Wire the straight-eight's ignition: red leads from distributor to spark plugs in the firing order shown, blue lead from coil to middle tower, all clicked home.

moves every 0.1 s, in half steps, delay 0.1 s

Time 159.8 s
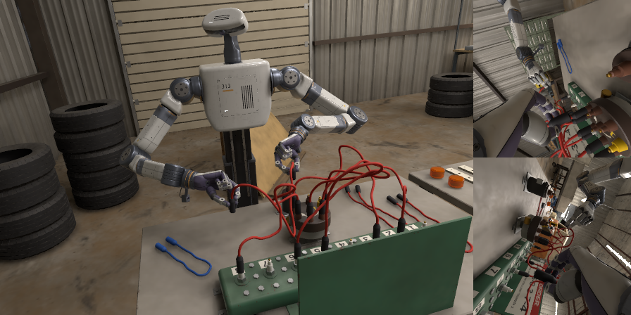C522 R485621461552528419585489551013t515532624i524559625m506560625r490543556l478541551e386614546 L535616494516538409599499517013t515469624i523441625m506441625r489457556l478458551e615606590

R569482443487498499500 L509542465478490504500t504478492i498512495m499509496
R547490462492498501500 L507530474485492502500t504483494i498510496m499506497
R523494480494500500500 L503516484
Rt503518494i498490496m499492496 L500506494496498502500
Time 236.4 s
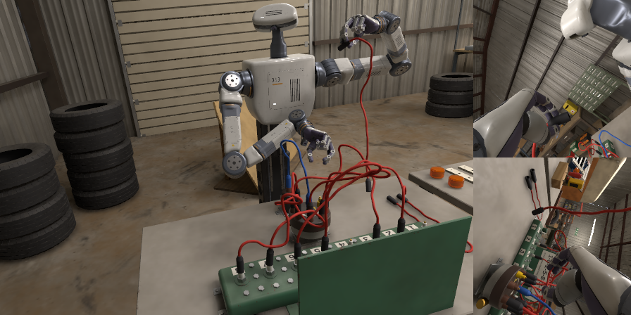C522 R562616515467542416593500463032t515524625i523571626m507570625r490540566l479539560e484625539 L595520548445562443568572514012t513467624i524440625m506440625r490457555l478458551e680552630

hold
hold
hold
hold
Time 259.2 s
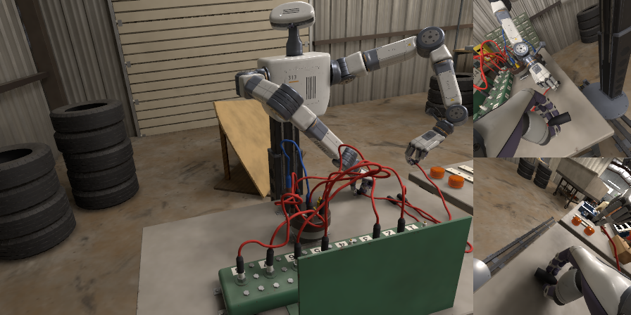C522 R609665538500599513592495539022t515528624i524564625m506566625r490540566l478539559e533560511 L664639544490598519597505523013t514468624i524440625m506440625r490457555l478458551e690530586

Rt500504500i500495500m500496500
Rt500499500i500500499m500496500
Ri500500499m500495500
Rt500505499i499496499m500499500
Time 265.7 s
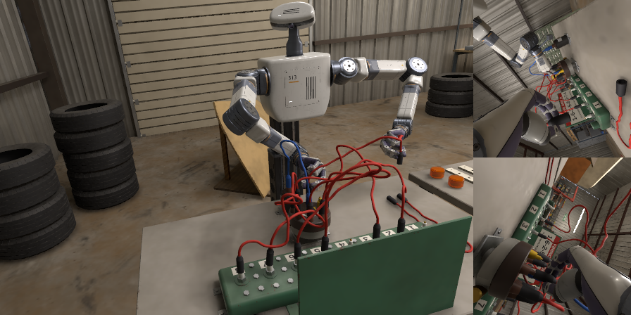C522 R548628489455517412588490454013t516532625i524559625m506560625r490543556l478542551e495569508 L641623528503521402599512505012t513467624i524441625m506440625r490457555l478458551e698563630

hold
R500504500500500500500 L501500498
hold
hold
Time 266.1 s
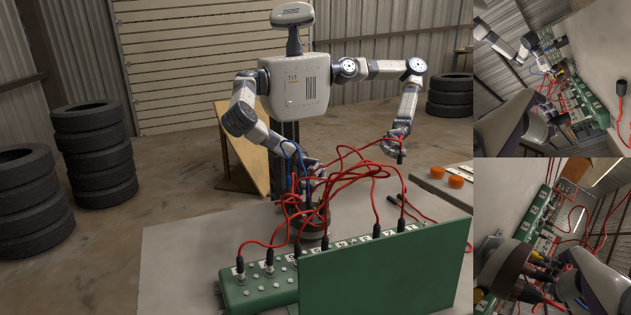C522 R548629489456517412588490454013t515532625i524559625m506560625r490543556l478542551e494570508 L641623528503521402599512505012t513467624i524441625m506440625r490457555l478458551e698563630

hold
R498506499t509537482i495477489m500485493r500500501
R496510499t510544476i495474487m499482491e488516505
R496516499503500500500t510545474i494473486m499481490e481522507
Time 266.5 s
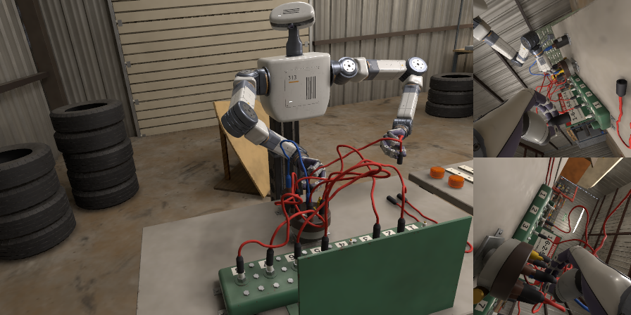C522 R548629489456516412588490454012t515532624i525558625m506560625r490543556l478542551e494571508 L641623528503521402599512505012t513467624i524441625m506440625r490457555l478458551e698563630

R493520499504500501500i494473486m499480490r500500499e478522507
R491524498e482522508
R490526496503500503500e482524508
R489528498t507544475i496475489m500479488e481526510
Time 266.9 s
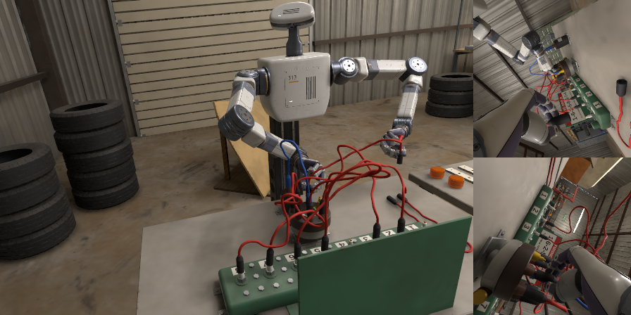C522 R548630489456517412588490454011t514533624i524559625m506560625r490543556l478542551e491574509 L641623528503521402599512505012t513467624i524441625m506440625r490457555l478458551e698563630

R487530499e482524508
Re486516507
R486524498506502502500
hold
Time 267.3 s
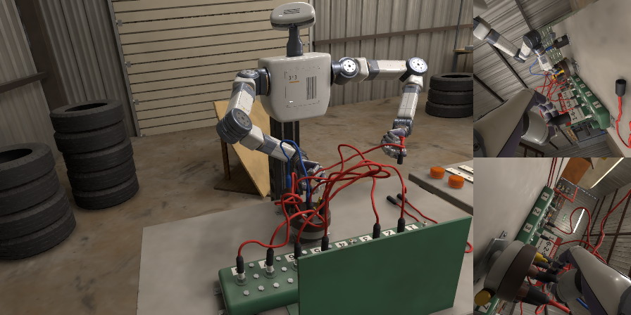C522 R548632489456517412588490454011t508535623i520560626m506562626r490543556l478542551e488577511 L641623528503521402599512505012t513467624i524441625m506440625r490457555l478458551e698563630

hold
R484522497e489508504
R483524498e482518508
R481526497506502505500e478520510
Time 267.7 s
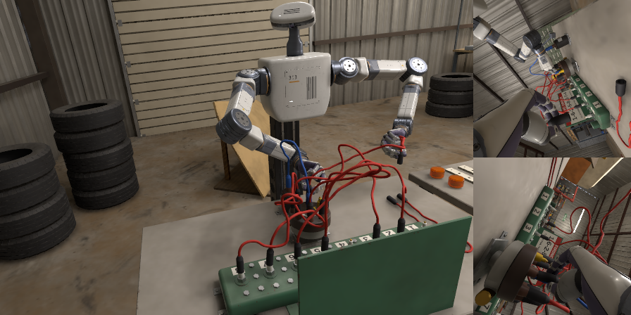C522 R548632489456517412588489454011t508536623i520561626m506563626r490543556l478542551e487578511 L641623528502521402599512505012t513467624i524441625m506440625r490457555l478458551e698563630

R480528498e478518510
Re485514508
hold
hold
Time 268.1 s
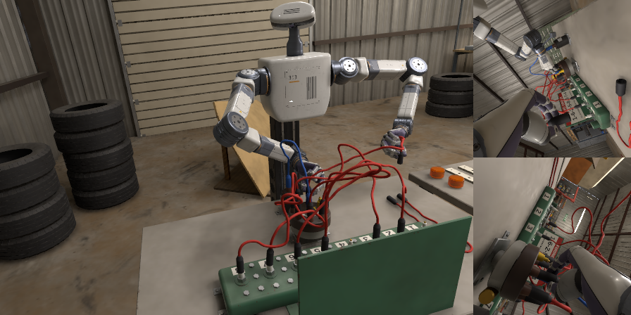C522 R547633489456518412588490454011t508536623i520562626m506563626r490543556l478542551e485580512 L641623528502521402599512505012t513467624i524441625m506440625r490457555l478458551e698563630

hold
R490514499503500503500
R496506499502500501500e493510505
R500500497500500500500e492514506
R504494498e492512506
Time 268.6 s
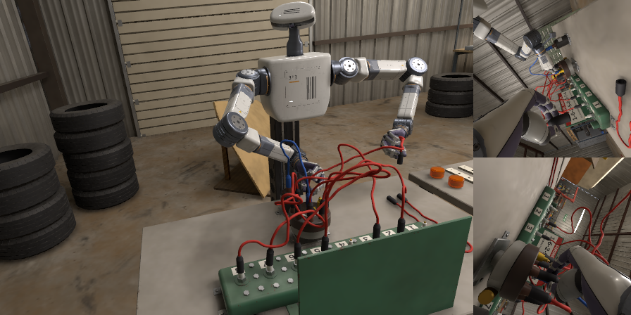C522 R547633489456518412588490454012t509536623i520561626m506563626r490543556l478542551e484580513 L641623528502521402599512505012t513467624i524441625m506440625r490457555l478458551e698563630

R504494498499500502500e496508505
hold
R501496498497500500500
hold
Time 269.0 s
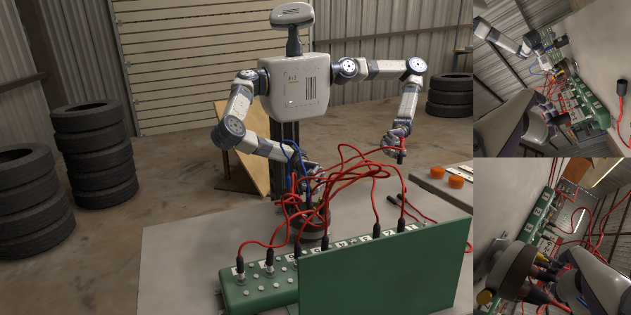C522 R548632489456517412588490454012t510535623i521561626m507562626r490543556l478542551e483583514 L641623527502521402599512505012t513467624i524441625m506440625r490457555l478458551e698563630

hold
L489504488500502500500
L477506472
L458510447500502500500
